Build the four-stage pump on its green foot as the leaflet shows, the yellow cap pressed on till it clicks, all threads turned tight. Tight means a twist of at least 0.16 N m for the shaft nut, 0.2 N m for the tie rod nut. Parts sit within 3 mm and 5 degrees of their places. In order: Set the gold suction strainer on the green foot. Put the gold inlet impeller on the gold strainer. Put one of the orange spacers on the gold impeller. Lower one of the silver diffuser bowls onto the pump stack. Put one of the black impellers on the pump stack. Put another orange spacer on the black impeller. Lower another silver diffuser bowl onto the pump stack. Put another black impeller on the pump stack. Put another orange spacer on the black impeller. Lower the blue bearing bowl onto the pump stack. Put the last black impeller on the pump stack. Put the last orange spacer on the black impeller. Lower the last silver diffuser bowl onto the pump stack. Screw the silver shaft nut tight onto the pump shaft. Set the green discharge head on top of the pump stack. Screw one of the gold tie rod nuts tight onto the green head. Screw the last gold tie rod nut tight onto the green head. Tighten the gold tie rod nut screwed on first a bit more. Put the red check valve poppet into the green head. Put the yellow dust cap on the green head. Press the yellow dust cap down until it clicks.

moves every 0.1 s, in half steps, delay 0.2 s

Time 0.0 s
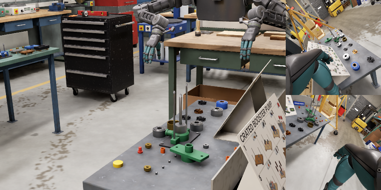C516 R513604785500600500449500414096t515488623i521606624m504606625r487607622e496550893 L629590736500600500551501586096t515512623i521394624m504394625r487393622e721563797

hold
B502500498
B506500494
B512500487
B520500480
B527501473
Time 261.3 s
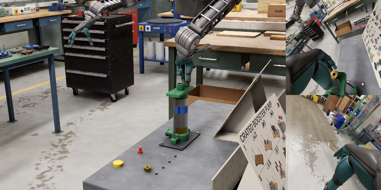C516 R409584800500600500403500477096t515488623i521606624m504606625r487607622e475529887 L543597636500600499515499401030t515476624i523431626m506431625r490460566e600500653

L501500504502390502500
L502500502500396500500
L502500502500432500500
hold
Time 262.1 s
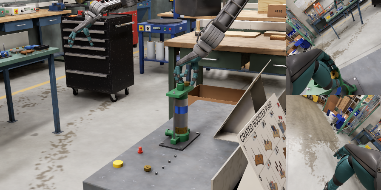C516 R409584800500600500403500477096t515488623i521606624m504606625r487607622e475528887 L543597636499600500591501460030t515476624i523431626m506431625r490460566e615488662

L498500500500504500500
L498500500500506500500t500496500i500507500m500505500
L500500500500512500500t500494500i500507500m500506500
L500500500500528500500t500499500i500507500m500503500
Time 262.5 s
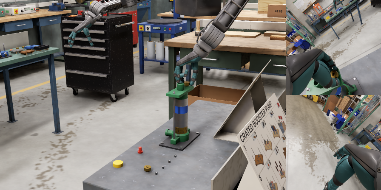C516 R410584800500600500403500477096t515488623i521606624m504606625r487607622e475528887 L543597636499600500591501458023t515473625i524436626m506435626r490460566e615488662

L500500500500548500500t500496499i500503499m500502499e483524484
L500500500500574500500t500490497i499504498m500504498r500500499
L500500498498594500500t500483495i499505497m500507497r500500497
L498500500498606500500t500483494i499507497m500508496
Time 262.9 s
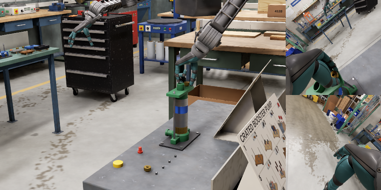C516 R409584800500600500403500477096t515488623i521606624m504606625r487607622e475528887 L543597636499600500578501437020t516473625i524440626m506437626r490460566e613490660

L496500499500608498500t500483495i499508497m499509496r500500497
L496500501500608498500r500500497
L496500501500608500500i498507498
L495500503500608500500t498483495m500508497r500500497
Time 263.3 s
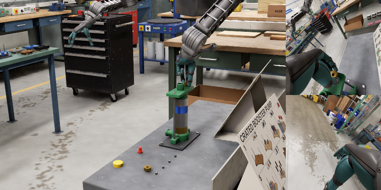C516 R410584800500600500403500477096t515488623i521606624m504606625r487607622e475528887 L544597636500600500516500401017t517471624i524441625m506438625r490460562e603498654

L495500503500608500500
L493500505500608500500r500499497
L495500505500610500500
L495500505500610498500
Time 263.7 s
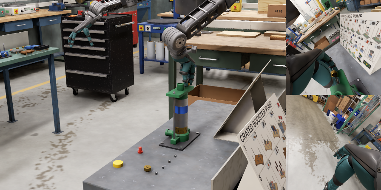C516 R410584800500600500403500477096t515488623i521606624m504606625r487607622e475528887 L544597635499600500444499417017t517471624i524440625m506438625r490459559e594503651

L494500507500608498500t497483495r500499499
L496500507500608500500
L496500507500610500500e518490504
L498500508500610500500e527488506
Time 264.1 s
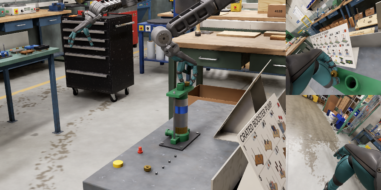C516 R410584800500600500403500477096t515488623i521606624m504606625r487607622e475528887 L543597635500600500403500477017t517471624i524440626m506438625r490458557e591505651

L498500510502608500500e532476511
L500500508502608500500t495484495r500499499e536466514
L502502509500610500500e541456519
L502500509500610500500e546450524
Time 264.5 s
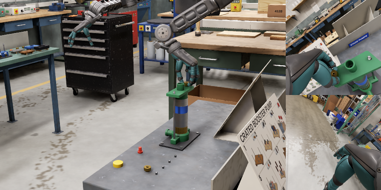C516 R409584800500600500403500477096t515488623i521606624m504606625r487607622e475528887 L543597635500600500414500550017t517470624i524439626m506437626r490458556e596502652

L504500509502608500500e549442529
L505500507502608498500e548436533
L505500507500602498500
L507500508500568500500
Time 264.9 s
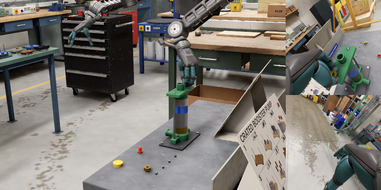C516 R409583800500600500403500477096t515488623i521606624m504606625r487607622e475528887 L542597635500600499472501596017t515470624i524439626m506436626r490457555e605493656

L507500506502528500500
hold
Li498509497m500511495
Lt498489497i499507498m500508497
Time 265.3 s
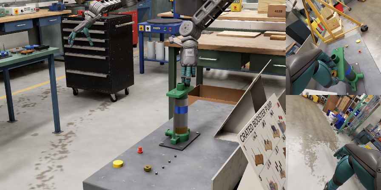C516 R409584800500600500403500477096t515488623i521606624m504606625r487607622e475529887 L542597635500600499511501599017t515470624i524439626m506436626r490457555e610485660

L505500503502496500500t499496499i500502499m500503499
L505500505502486500500t500501500i500499500m500499500
L505500503502452500500t500503500i499497500m500497500
L503502503502414500500t500505500i499495500m499495500
L502502502500392500500t500506500i499493499m500496499r500502504
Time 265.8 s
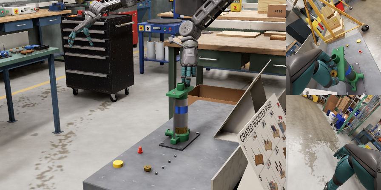C516 R409584800500600500403500477096t515488623i521606624m504606625r487607622e475528887 L543597636500600499507501600020t515471624i525438626m506435626r490457555e610485660

L499500504500388500500t500502500i499493499m500498499r500503506
L500500502500388500500i500496499r500502508
L500500502502388500500i501500500
L498500500502388498500i500502500r500500504
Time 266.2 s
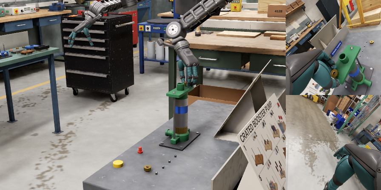C516 R409584800500600500403500477096t515488623i521606624m504606625r487607622e475529887 L543597636499600499444500583031t515476624i523430625m506430625r490459559e602495654

L498500500500388498500
L500500500500390500500
L500500500500390500500r500500501
L500500500500390500500
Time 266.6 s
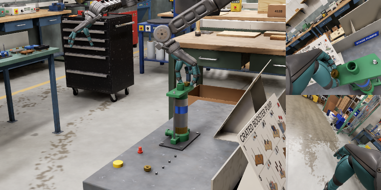C516 R409584800500600500403500477096t515488623i521606624m504606625r487607622e475529887 L543597636500600500402500518030t515476624i524431625m506431625r490460565e594504651

L500500500500388500500
L502500500500388500500
L502500498502390500500e521490505
L502500500502390502500
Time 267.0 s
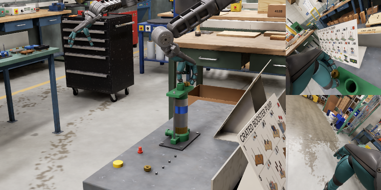C516 R409584800500600500403500477096t515488623i521606624m504606625r487607622e475529887 L543597636500600499418500443030t515476624i523431625m506431625r490460566e592505651

L500500500500390502500
L502500500500388500500e546470516
L502500500500388500500
L502500502500390502500
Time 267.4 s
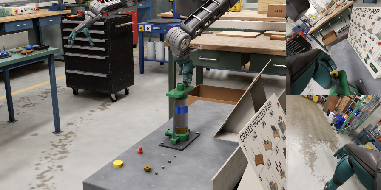C516 R409584800500600500403500477096t515488623i521606624m504606625r487607622e475529887 L543597636500600500482500402030t515476624i523431625m506431625r490460566e597502652

L502502502500390502500
L502500502500390502500e561460538
L502500502502396502500
L502498502502432502500
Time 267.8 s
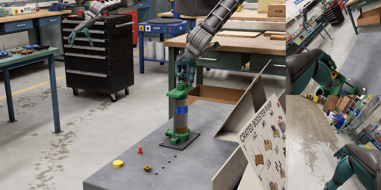C516 R410584800500600500403500477096t515488623i521606624m504606625r487607622e475528887 L543598636500600500557499418030t515476624i523431625m506431625r490460566e608494657

hold
L498500502
hold
Lt500495500i500504500m500505500
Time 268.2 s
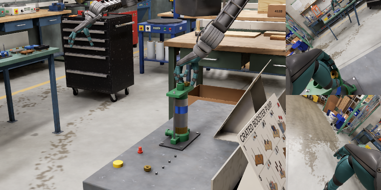C516 R410584800500600500403500477096t515488623i521606624m504606625r487607622e475528887 L543597636500600500589501455030t515476624i523431625m506431625r490460566e615489662

hold
L500500500498504500500m500505500
L500500500498506500500t500501500i500504500m500505500
L498500500500510500500m501500500
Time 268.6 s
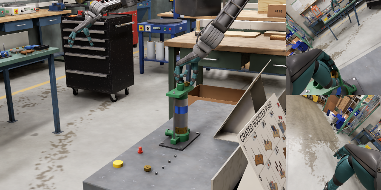C516 R409584800500600500403500477096t515488623i521606624m504606625r487607622e475528887 L543598636499600500589501454024t515473624i523434625m506434625r490460566e615489662

L500500500500526500500i500504501m500499500
L500500500500548500500i500504501
L500500500500578500500i500505500
L498500500500602500500i500505499
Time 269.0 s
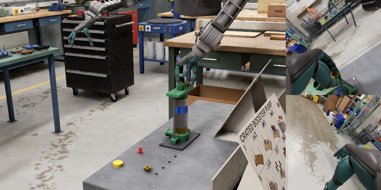C516 R409584800500600500403500477096t515488623i521606624m504606625r487607622e475528887 L543597636499600500584500446023t515474624i523437625m507435626r490460566e614490661

L498500500500614498500t500494499m500503499
L498500500500616498500t501487497i499506498m500506498r500500497
L498500500500616500500t500481495i498508497m500508497
L496500501500616500500t500483495r500500497
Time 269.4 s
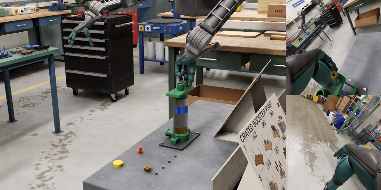C516 R410584800500600500403500477096t515488623i521606624m504606625r487607622e475528887 L543597636499600500535500406022t516474625i524440626m506435625r490460566e604496655

L496500501498618500500t499483495i498509497r500500497
L495500503498618500500r500500497
L495500503500618500500r500500497
L495500505500616498500r500500497
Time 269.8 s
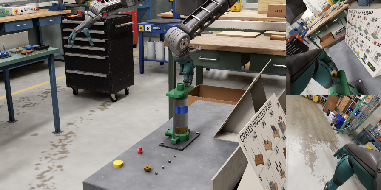C516 R410584800500600500403500477096t515488623i521606624m504606625r487607622e475528887 L544597635499600500456500410018t517472624i524440626m506438624r490460562e595503651

L495500505500616498500
L496500507500618500500r500499498
L496500507500618500500e521488505
L498500508500618500500e533484507
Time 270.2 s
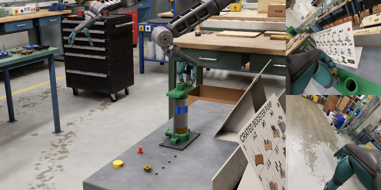C516 R410584800500600500403500477096t515488623i521606624m504606625r487607622e475528887 L544597635500600500405500470018t517472624i524440626m506438624r490460558e591505651

L498500508500618500500t497484495i499511496r500499499
L498500508502618500500
L500502508502616500500
L503500507500616500500t498486496i497511496m499507497r500499499
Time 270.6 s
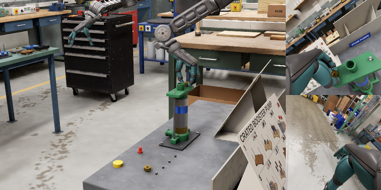C516 R409583800500600500403500477096t515488623i521606624m504606625r487607622e475528887 L543597635500600499413500549018t517471624i524439626m506437625r490458557e597502652

L503500507500618500500
L503500507502612500500
L505500507502574500500
L505500507
